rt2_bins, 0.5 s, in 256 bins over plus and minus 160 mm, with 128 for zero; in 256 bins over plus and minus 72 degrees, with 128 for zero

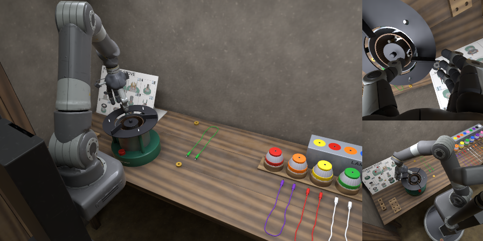R 509 293 1039, 0 -2 -100, 43 90 -2, 86, tips 0 -55 175, 30 53 178, 0 54 178, -30 53 178. Base. Camera -260 -678 1764, 64 50 -58, 57 -82 -8

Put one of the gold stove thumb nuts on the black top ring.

0 132 124 134 128 128 128 118 128 132 128 128 124 128 128 125 128 128 124 128 128 128 128
